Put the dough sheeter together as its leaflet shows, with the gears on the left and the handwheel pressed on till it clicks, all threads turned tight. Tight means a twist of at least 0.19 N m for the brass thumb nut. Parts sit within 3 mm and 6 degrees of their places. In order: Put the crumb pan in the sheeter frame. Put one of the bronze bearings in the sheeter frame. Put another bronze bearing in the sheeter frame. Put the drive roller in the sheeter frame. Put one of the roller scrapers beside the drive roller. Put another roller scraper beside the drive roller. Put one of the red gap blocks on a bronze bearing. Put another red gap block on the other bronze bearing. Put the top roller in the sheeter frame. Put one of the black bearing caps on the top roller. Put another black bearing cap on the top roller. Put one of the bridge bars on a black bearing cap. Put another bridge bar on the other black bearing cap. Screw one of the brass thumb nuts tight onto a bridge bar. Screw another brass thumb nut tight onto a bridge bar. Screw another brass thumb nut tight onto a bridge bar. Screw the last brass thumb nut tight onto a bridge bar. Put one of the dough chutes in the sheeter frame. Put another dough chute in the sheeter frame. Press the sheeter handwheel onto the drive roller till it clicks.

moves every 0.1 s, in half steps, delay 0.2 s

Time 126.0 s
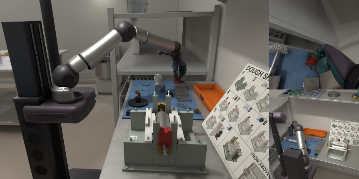C520 R567596575500600500549500587021t516529624i521565626m504564625r488562622l473562609e486517503

R493468485
R489452466502496499500
R482446443502494499500
R473446412500492500500
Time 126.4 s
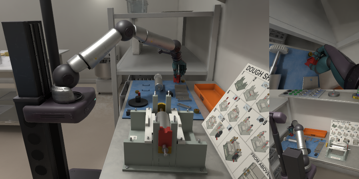C520 R566592573500600500549500587020t516529624i521565626m504564625r488562621l473561609e485514501

R466450389500490500500
R459454374500488500500
R459456366500488500500
R458456364500488500500e456442417
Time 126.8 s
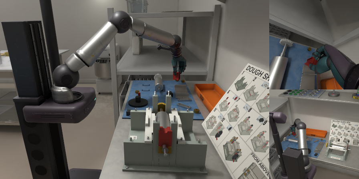C520 R562584557500600500544500590020t516529624i521565626m504564625r488562621l473561609e481502488

R458456364499488502500
R457458367499486502500
R459458366501486502500
R459458366500486500500
